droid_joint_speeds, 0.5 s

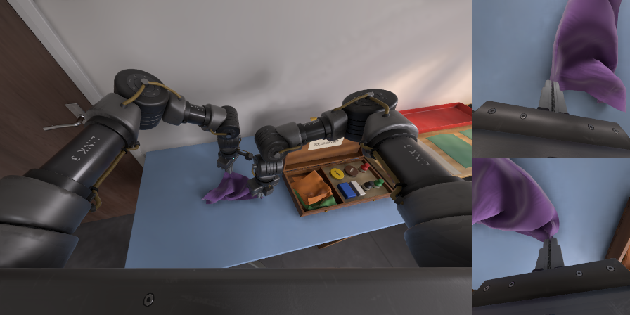R joints 86 13 -110 113 -72 -11 162, 408 -97 46, 0 0 -100, 45 -89 -1, 3. L joints 93 -3 -124 79 -56 9 53, 532 29 40, 0 0 -100, -86 51 0, 2. Torso joints 737. Base. Head 0 52. Camera 126 -1 647, 62 0 -78, 0 -100 0

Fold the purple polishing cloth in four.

[0.20, 0.00, -0.06, 0.07, 0.09, 0.14, -0.39, 0.99, 0.14, 0.16, 0.09, 0.27, -0.08, -0.01, 0.19, 0.99, 0.004, 0.000, 0.000, 0.000, 0.00, 0.00]
